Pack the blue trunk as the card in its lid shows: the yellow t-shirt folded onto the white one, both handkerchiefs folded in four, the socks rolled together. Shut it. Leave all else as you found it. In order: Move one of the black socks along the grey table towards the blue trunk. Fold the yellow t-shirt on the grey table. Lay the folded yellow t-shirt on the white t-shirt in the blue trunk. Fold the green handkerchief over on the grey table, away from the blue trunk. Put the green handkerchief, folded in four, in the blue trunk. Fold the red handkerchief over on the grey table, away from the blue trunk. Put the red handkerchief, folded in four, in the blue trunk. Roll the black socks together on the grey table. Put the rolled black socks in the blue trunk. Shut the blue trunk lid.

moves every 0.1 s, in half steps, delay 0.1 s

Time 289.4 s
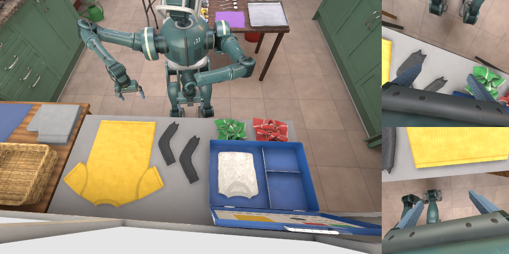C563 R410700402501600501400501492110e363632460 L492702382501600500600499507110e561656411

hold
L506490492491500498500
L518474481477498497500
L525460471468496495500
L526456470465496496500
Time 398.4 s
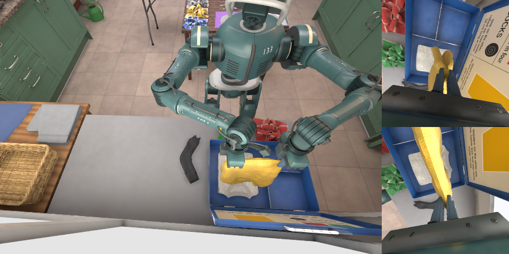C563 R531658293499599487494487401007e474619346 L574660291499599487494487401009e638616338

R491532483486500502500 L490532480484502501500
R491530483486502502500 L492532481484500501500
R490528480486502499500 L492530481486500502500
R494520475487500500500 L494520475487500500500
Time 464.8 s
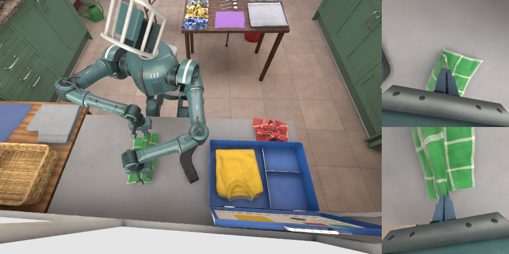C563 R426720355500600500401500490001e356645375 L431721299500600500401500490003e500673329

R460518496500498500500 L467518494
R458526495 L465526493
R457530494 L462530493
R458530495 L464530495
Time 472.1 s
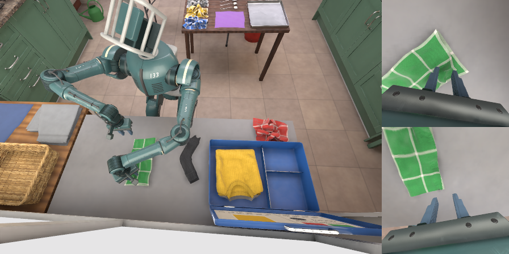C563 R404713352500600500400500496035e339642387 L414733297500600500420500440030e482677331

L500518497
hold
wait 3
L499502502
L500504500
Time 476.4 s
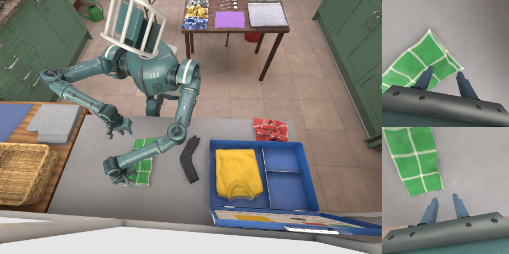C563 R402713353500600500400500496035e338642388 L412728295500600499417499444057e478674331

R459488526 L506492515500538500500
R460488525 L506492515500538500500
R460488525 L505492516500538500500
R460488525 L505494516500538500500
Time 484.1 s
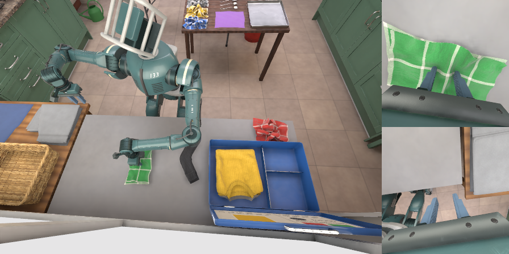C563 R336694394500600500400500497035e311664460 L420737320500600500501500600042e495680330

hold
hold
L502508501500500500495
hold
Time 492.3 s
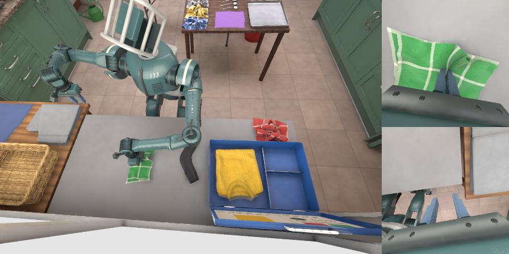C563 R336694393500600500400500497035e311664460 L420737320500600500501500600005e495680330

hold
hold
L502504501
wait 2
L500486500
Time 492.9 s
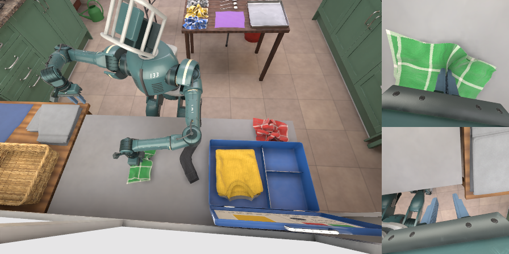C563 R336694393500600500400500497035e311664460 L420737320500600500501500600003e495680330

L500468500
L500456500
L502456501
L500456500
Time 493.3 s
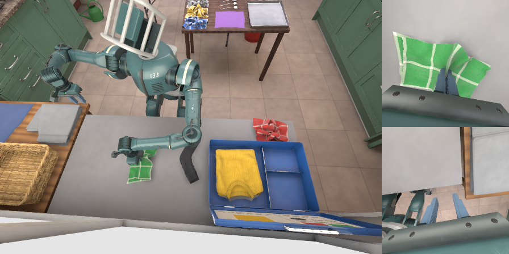C563 R336694393500600500400500497035e311664460 L420732320500600500501500600003e495677329

L500456500
L500456500
L500454500
L499456502
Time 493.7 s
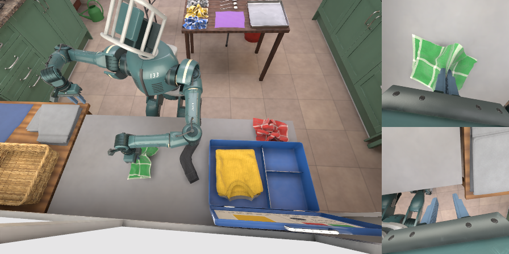C563 R336694393500600500400500497035e311664460 L420721320500600500501500600003e495671329

L499456502
L500458500
L501456498
L502458501
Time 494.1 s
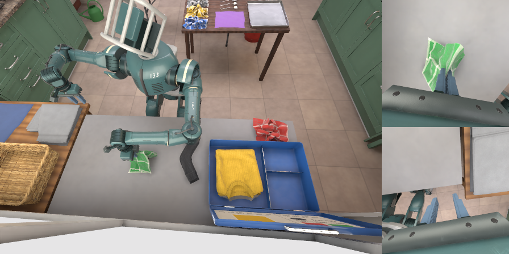C563 R336694393500600500400500497035e311664460 L420713320500600500501500600003e494668329

L500456500
L500456500e496464502
L500460500e498456503
L502474501
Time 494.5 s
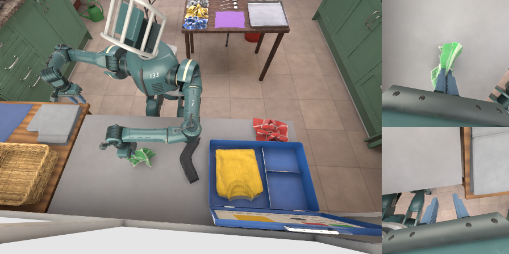C563 R336694393500600500400500497035e311664460 L420703320500600500501500600003e494660329

hold
hold
hold
hold
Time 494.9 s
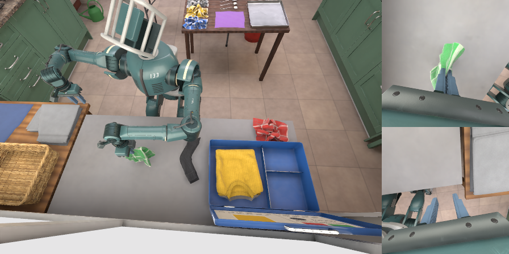C563 R336694393500600500400500497035e311664460 L420700320500600500501500600003e494659329

hold
hold
hold
hold
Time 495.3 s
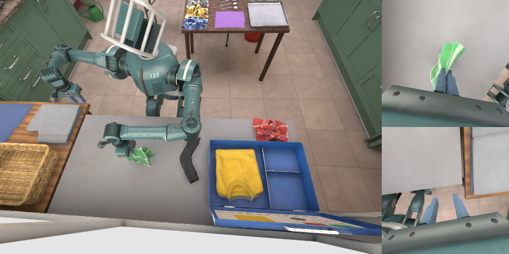C563 R336694393500600500400500497035e311664460 L420701320500600500501500600003e494659329

hold
hold
hold
hold
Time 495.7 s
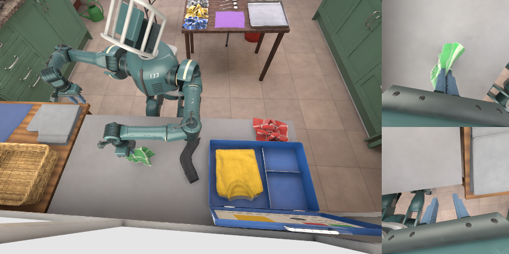C563 R336694393500600500400500497035e311664460 L420701320500600500501500600003e494659329

hold
hold
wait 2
L519480479500508500500
L538462458500514500500
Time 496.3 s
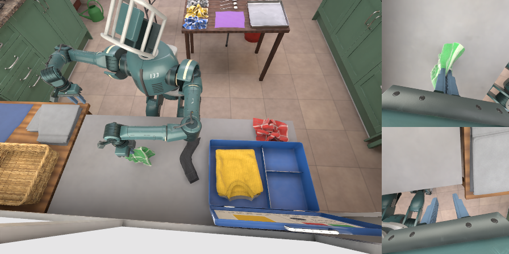C563 R336694393500600500400500497035e311664460 L420700320500600500502500600003e495659329

L548452448500516500500e533464506
L547454450500516500500e529458508
L547452450498516499500e528460509
L549454450498518499500e523460510
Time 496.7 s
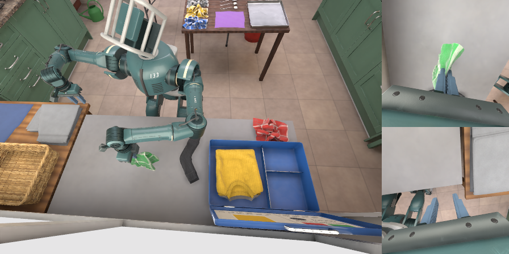C563 R336694393500600500400500497035e311664460 L430691309500600500513500599003e501651331

L548452448498518499500e520466510
L548452448500516500500e515474509
L547454450500516500500e511468511
L544458453498516499500e509468512
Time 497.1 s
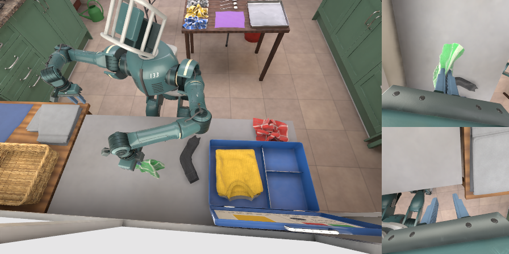C563 R336694393500600500400500497035e311664460 L440681298500600500525500597003e505644333

L528470471
L511490489500504500500
hold
hold
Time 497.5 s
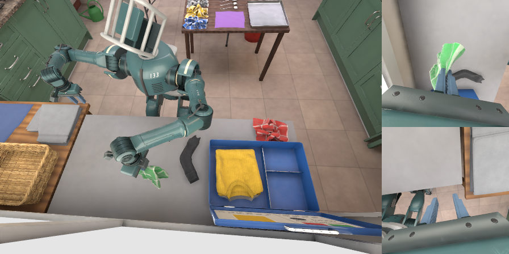C563 R336694393500600500400500497035e311664460 L445676293501600500531500595003e505642334

hold
hold
B500502501
B500505501
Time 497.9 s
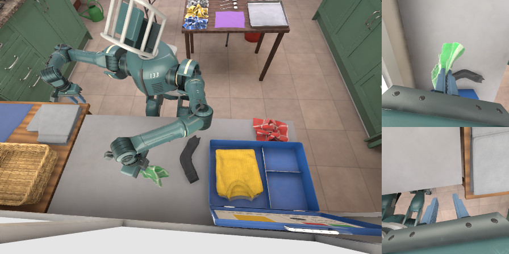C563 R336694393500600500400500497035e311664460 L445676293501600500531500595003e505642334

B499508502
B499511503
B498513504
B498516504
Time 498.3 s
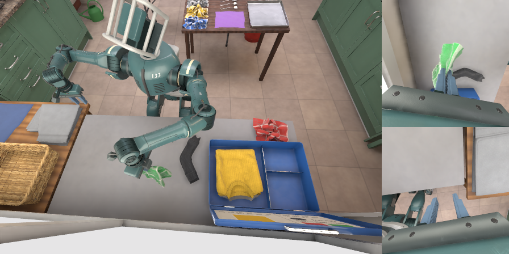C563 R340694392500600500400500496035e315664458 L449676292501600500531500595003e510642333

B498518505
B498521506
B498523507
B497525507
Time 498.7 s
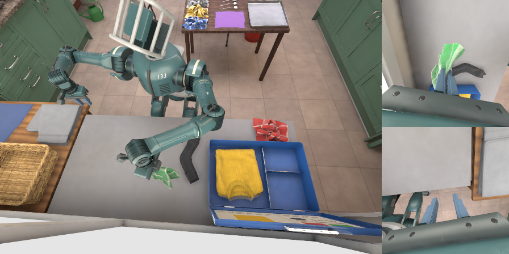C563 R347694389500600500400500495035e321664455 L458676291501600500529500596003e517642333

B497527508
B497530508
B497532509
B496534509
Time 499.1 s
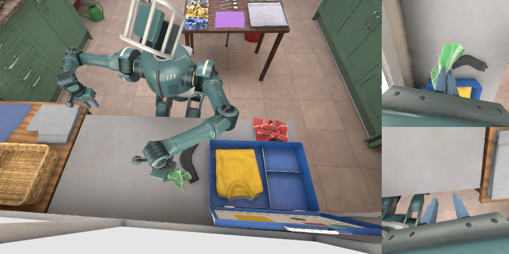C563 R361694384500600500400500492035e335664448 L474676289501600500527500596003e535642332

B496535510
B496536510
B496537511
B496539511
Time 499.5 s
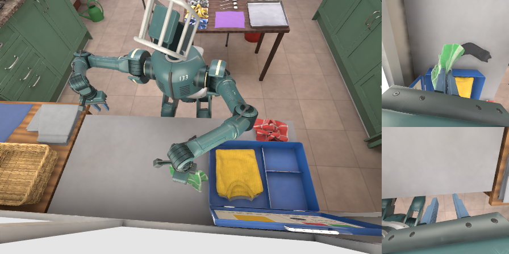C563 R378694378500600500401500490035e349664442 L493676287501600500524500597003e553642332

B495540511
B495540511
B495541512
B496541512
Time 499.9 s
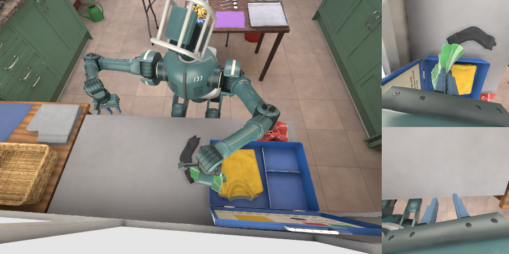C563 R394694374500600500401500487035e362664437 L512676285501600500521500598003e568642332

B496542512
B495542512
B495542512
B495541511
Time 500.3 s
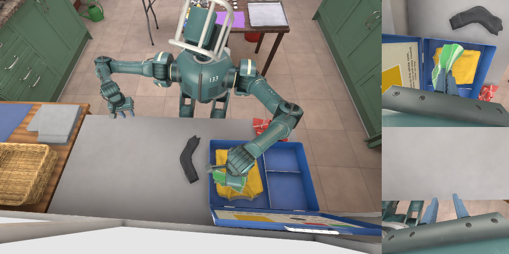C563 R416694368500600500402500483035e383664429 L537676284501600500517500598003e594642333

B496540511
B496540511
B496539511
B496538511
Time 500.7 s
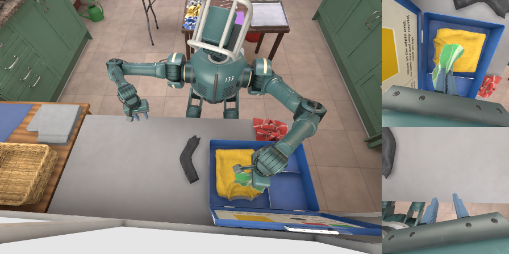C563 R434694363500600500402500480035e400664424 L559676284501600500514500599003e613642334

B496536511
B496535510
B496534509
B496532509
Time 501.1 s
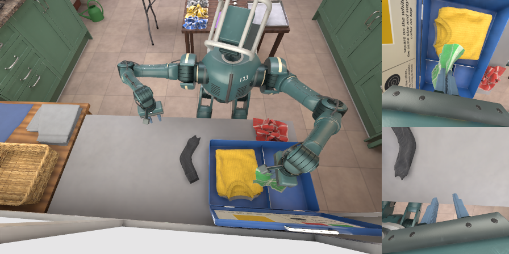C563 R450694360500600500403500477035e412664420 L576676284501600500512500599003e627642336

B497530508
B497528508
B497526507
B497523507
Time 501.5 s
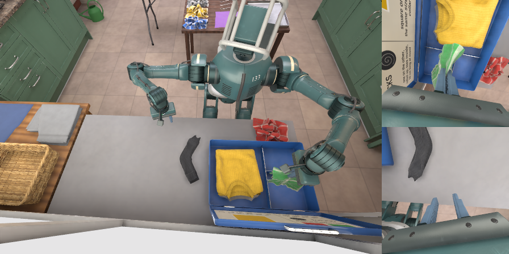C563 R464694358500600500403500475035e425664417 L592676285501600500509500600003e642642338

B498521506
B498519505
B498516504
B499513504
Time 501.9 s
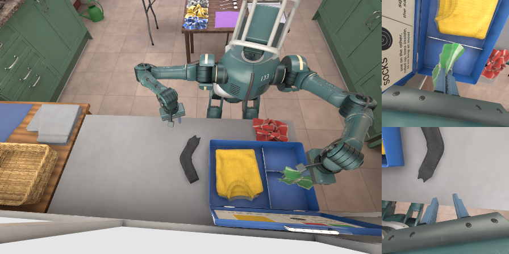C563 R476694356500600500404500473035e436664414 L605676286501600500507500600003e655642340

B499511504
B499509503
B499506501
hold
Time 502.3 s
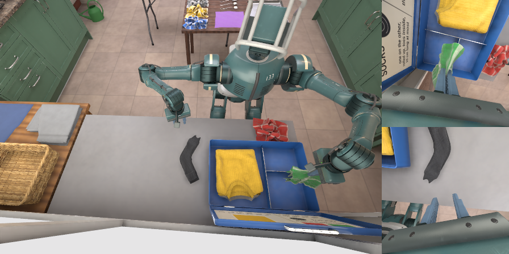C563 R480694356500600500404500472035e439664413 L610676286501600500506500600003e658642340

hold
hold
hold
hold
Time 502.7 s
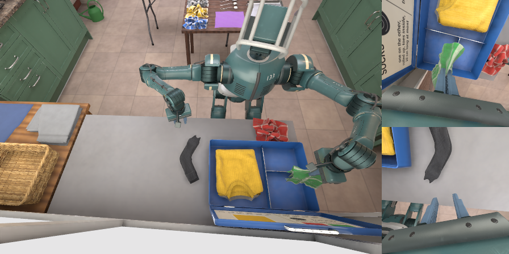C563 R481694356500600500404500472035e440664413 L611676286501600500506500600003e659642340

hold
hold
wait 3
L497522485490500500500
L495546468480500502500
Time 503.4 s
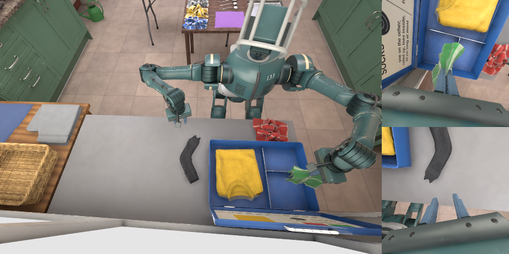C563 R481694356500600500404500472035e440664413 L611678285501600498506502600003e659643340

L494558459478500503500
L492556458476500502500
L491554460475500503500
L494552459475500503500
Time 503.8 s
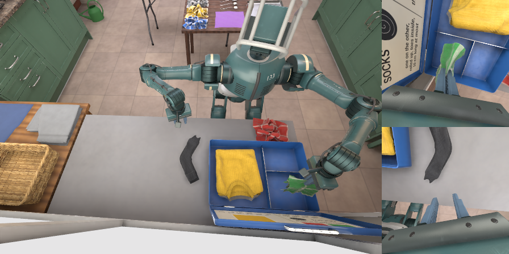C563 R481694356500600500404500472035e440664413 L609688278500599483507517598003e662647340

L496546459478500503500
L496540459479500501500
L496536459480500500500
L496534459482500501500
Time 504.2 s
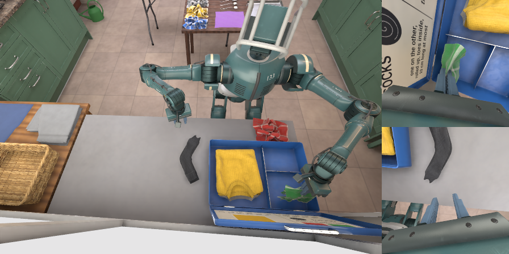C563 R481694356500600500404500472035e440664413 L608698269498595467506533594003e664652340

L498534458480500502500
L498534460480500502500
L500530474
L499524492
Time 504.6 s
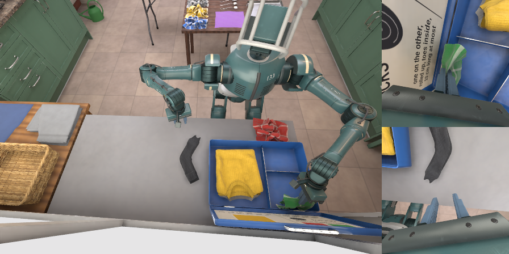C563 R481694356500600500404500472035e440664413 L608705261497590456506545589003e664657339

L500520500498498499500
L500520503
L501516516500500500500
L502510530
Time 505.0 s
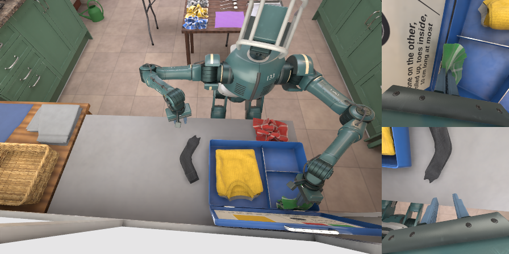C563 R481694356500600500404500472035e440664413 L608710262497589455506545589003e664659339

L503506538
L502506540
L502512540
L504516541
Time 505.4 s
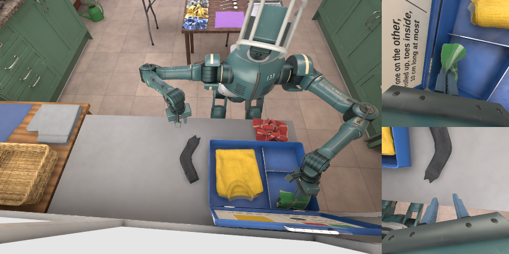C563 R481694356500600500404500472035e440664413 L608711270497589454506546589003e670659341

L502520542497500500500
L502522542e522498514
L502528540e519502512
L501534534
